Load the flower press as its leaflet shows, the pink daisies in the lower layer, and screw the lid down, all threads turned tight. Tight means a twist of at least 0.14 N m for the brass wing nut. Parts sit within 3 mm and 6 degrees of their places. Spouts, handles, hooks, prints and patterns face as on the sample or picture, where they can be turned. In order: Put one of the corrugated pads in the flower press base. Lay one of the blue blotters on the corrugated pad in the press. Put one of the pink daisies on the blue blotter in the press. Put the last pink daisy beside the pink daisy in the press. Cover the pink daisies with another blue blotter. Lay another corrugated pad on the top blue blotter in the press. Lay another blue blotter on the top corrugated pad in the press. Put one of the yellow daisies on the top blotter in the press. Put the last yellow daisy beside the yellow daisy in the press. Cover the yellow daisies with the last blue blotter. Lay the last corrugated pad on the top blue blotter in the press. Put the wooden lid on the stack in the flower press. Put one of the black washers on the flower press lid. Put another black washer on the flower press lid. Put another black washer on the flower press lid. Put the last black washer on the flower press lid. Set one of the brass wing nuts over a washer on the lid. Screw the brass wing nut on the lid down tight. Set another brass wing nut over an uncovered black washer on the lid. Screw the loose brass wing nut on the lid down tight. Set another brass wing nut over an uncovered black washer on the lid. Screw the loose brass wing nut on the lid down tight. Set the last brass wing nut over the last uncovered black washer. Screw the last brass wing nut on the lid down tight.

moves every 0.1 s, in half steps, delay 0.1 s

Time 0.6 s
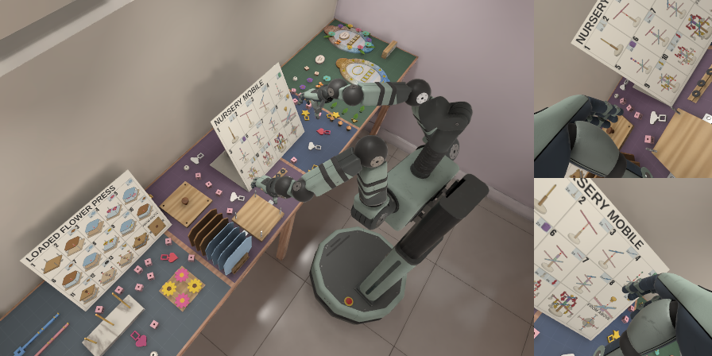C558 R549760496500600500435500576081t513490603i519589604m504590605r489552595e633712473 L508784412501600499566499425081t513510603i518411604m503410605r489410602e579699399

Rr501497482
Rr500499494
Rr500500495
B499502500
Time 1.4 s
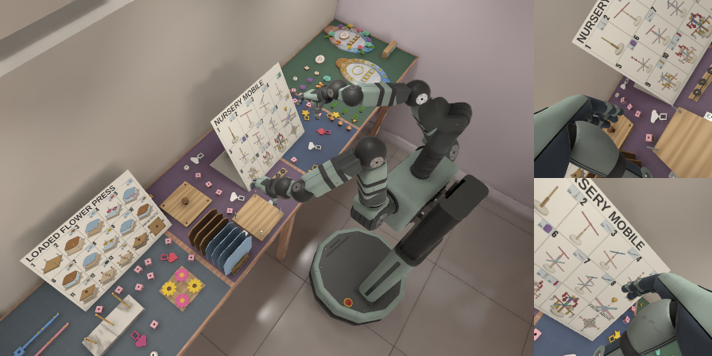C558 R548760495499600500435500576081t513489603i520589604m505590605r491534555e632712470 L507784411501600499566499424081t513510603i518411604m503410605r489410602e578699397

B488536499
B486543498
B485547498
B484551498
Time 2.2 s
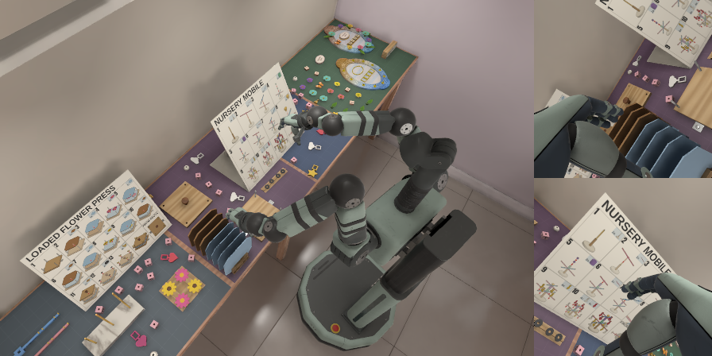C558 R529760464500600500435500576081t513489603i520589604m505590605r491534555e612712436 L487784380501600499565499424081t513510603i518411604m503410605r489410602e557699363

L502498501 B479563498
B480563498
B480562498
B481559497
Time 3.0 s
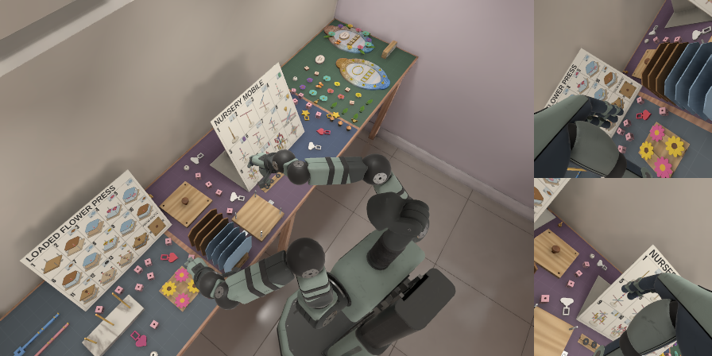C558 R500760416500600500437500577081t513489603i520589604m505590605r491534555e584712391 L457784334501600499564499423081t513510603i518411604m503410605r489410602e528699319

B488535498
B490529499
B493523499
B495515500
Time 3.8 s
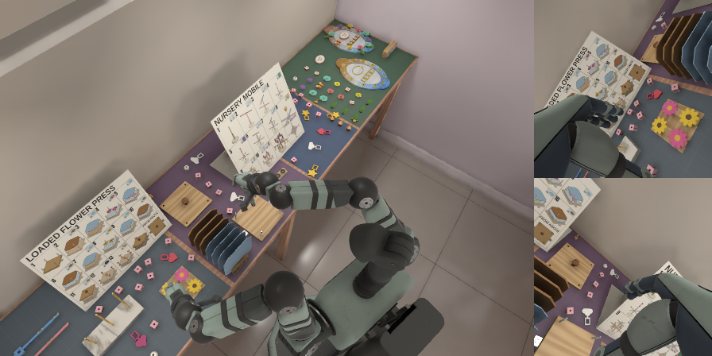C558 R489760399500600500437500578081t513489603i520589604m505590605r491534555e573712374 L445784317501600499563499422081t513510603i518411604m503410605r489410602e517699302

hold
hold
R498512501495500506500t500502501i500495501m500498500
R493530510489498513500t500505501i500492501m500494500
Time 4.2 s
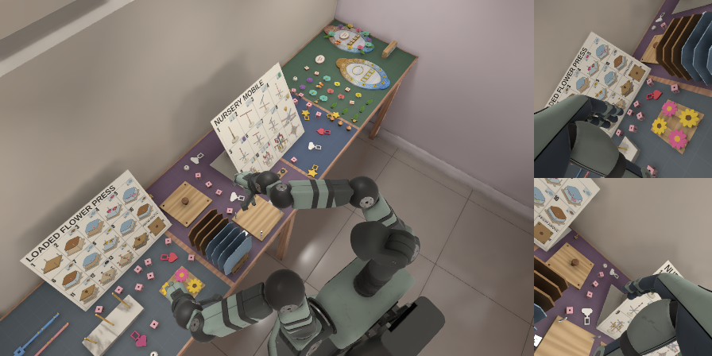C558 R489760400500600500437500578081t513489603i520589604m505590605r491534555e573713374 L446784317501600499563499422081t513510603i518411604m503410605r489410602e516699302

R486554523479496523500t500508501i500490501m500491500
R479574527472496531500t500510501i500490500m500490500
R475586528466494535500t500511500i500490500m500490500
R472588527465494537500t500511500i500489500m500489500
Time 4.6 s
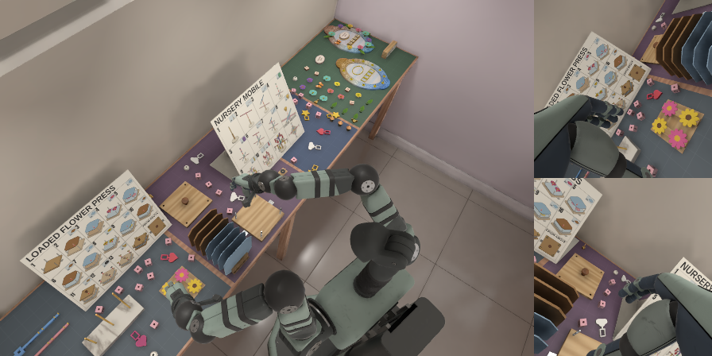C558 R485771403485598486435501576069t513498605i520577606m505581605r491534555e577716389 L446784317501600499563499422081t513510603i518411604m503410605r489410602e516699302

R472588525465494537500t500511500i500489500m500489500
R472588525467496537500t500511500i500489500m500489500
R470590525467496537500t500511500i500489500m500489500
R470590525467494537500t500510500i500489500m500489500
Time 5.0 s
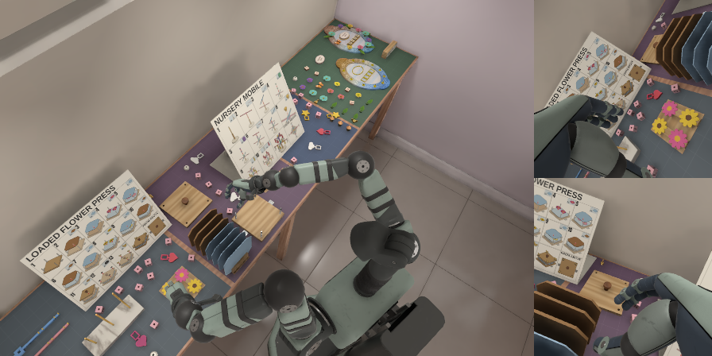C558 R478790408461584462432502573042t513511605i520564606m505567605r491534555e581732411 L445784317501600499563499422081t513510603i518411604m503410605r489410602e516699301

R470592527465494537500t500510500i500494500m500489500
R470590527465494537500t500509500i500496500m500495500
R470588525467496537500t500504500m500496500
R470584525469496536500t500501499i500497499m500498499
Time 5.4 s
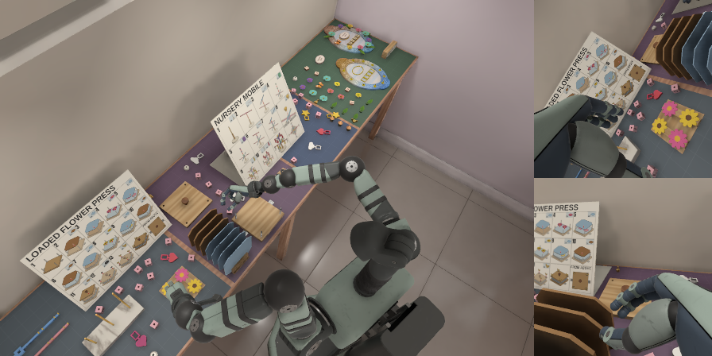C558 R470808413444559442428501570019t513523605i520554606m505555605r491534555e582758422 L446784317501600499563499422081t513510603i518411604m503410605r489410602e516699301

R478566517477496528500t500508497i499495498m500494498r500500499
R486542510485498519500t500502500i500500499m500499500r500500501
R495518504i500502501r500500501
hold
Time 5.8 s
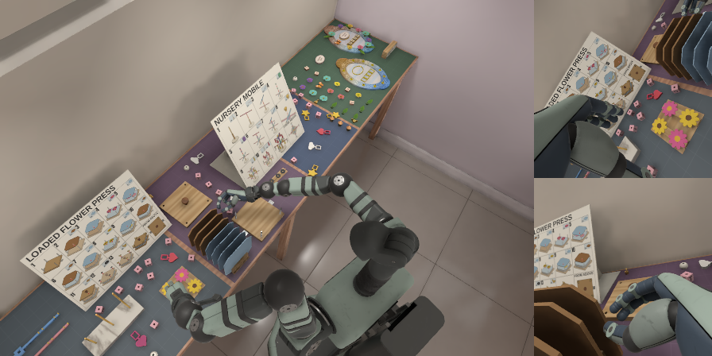C558 R464822418436536432427499568009t513529603i519550604m505551604r491534555e578781420 L445784317501600499563499422081t513510603i518411604m503410605r489410602e516699301

hold
hold
R502500499
hold
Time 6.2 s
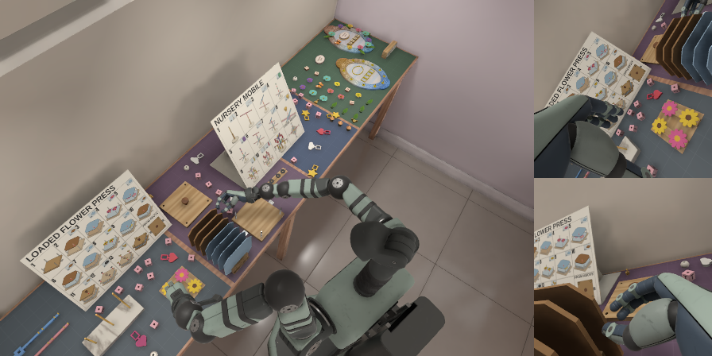C558 R464823418436535432427498568013t513527605i520553606m505552605r491534556e578782420 L446784317501600499563499422081t513510603i518411604m503410605r489410602e516699301

R498500494498500501500
R493500490
R487504485
R484506482
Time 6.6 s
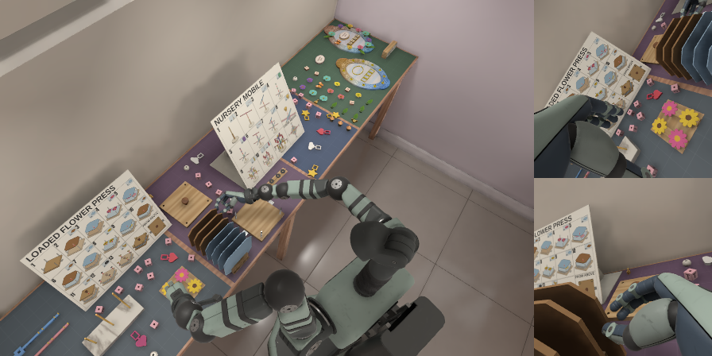C558 R463824416436534431427499568013t513527605i520553606m505552605r491534556e577783419 L446784317501600499563499422081t513510603i518411604m503410605r489410602e516699301

R488504481
R494502485
R498502492
hold
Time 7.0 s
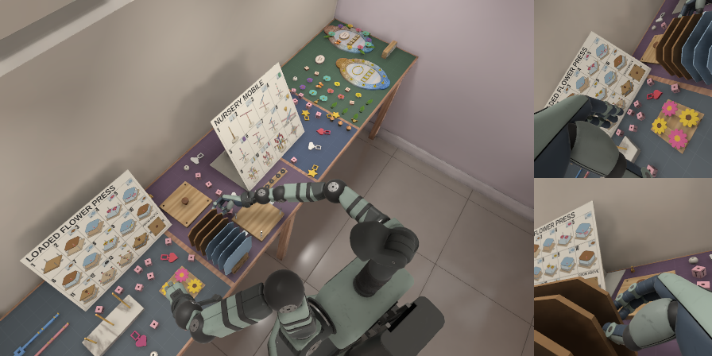C558 R460825413436534431427499568013t513527605i520553606m505552605r491534556e574784417 L445784317501600499563499422081t513510603i518411604m503410605r489410602e516699301

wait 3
R504496499
R506496498
R506496500
hold
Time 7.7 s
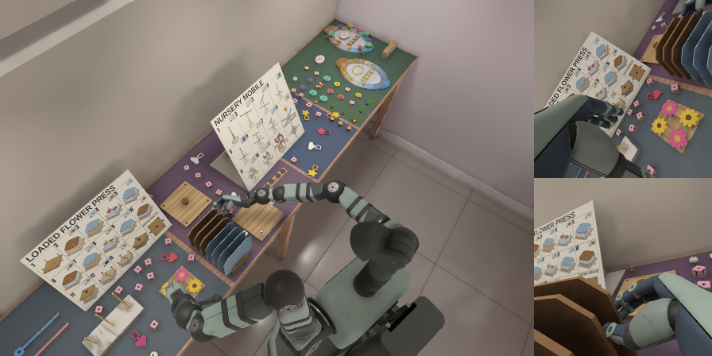C558 R460825413436534431427499568013t513527605i520553606m505552605r491534556e574784417 L445784317501600499563499422081t513510603i518411604m503410605r489410602e516699301

hold
hold
hold
Rt500504500i500495500m500497500
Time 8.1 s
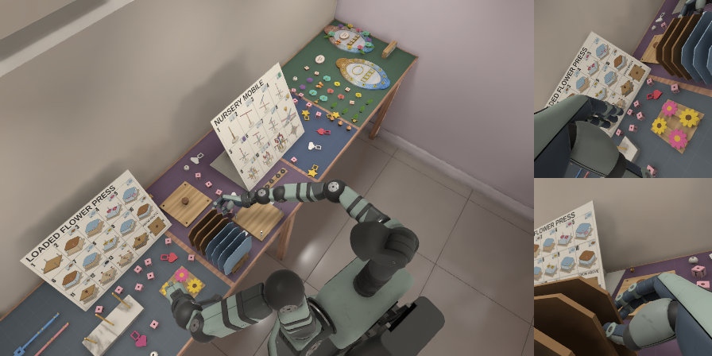C558 R460825413436534431427499568013t513527605i520553606m505552605r491534556e574784417 L446784317501600499563499422081t513510603i518411604m503410605r489410602e516699301

Rt500505500i500494500m500495500
Rt500505500i500493500m500495500
Rt500505500i500493500m500495500
Rt500505500i500494499m500495500
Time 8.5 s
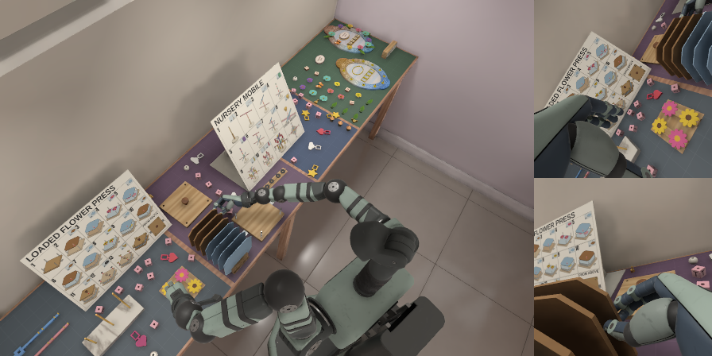C558 R460825413436534431427499568006t513530605i520548606m505549605r491534556e574784417 L446784317501600499563499422081t513510603i518411604m503410605r489410602e516699301

Rt500502499i500497499m500499499
Rt501510496i499495497m500497497r500500499
Rt502517493i498491497m499494496r500500497
Rt502521491i497489496m499491496
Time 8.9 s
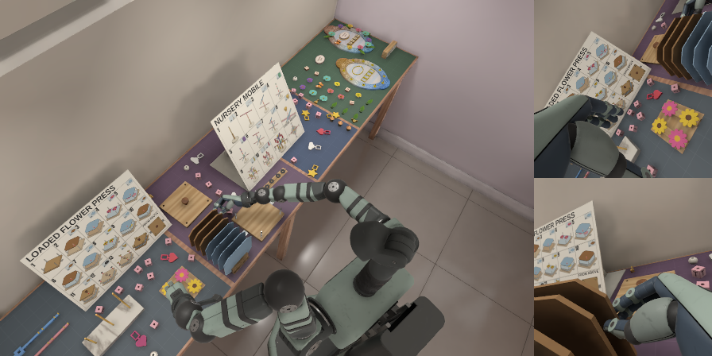C558 R460825413436534431427499568002t513531605i520545606m505546605r491534556e574784417 L445784317501600499563499422081t513510603i518411604m503410605r489410602e516699301

Ri497489495
R504490499i496489495r500500498
R504478499r500500498
R505458503r500500498e507482510
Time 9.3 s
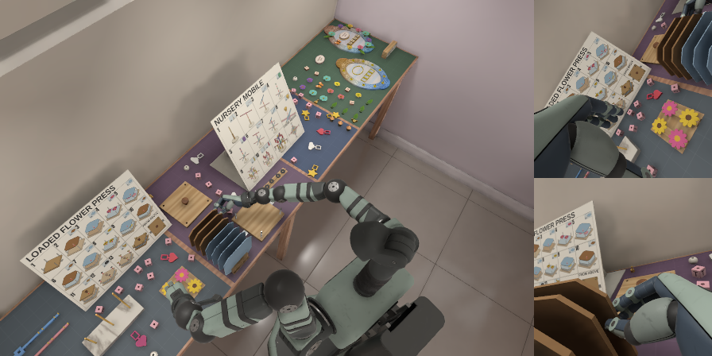C558 R460825413436534431427499568000t513532604i521544606m505545605r491534553e574784417 L446784317501600499563499422081t513510603i518411604m503410605r489410602e516699301

R510438505
R520422517r500500498
R531412535
R541410547
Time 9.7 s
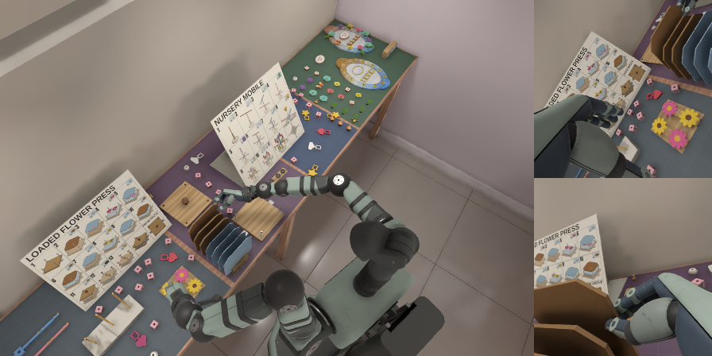C558 R462813415436534432427499568000t512533604i519545606m504545605r491534550e578776421 L445784317501600499563499422081t513510603i518411604m503410605r489410602e516699301

R546408551r500501498
R547414547496502501500
R549422540492504500500
R553442526484510496500
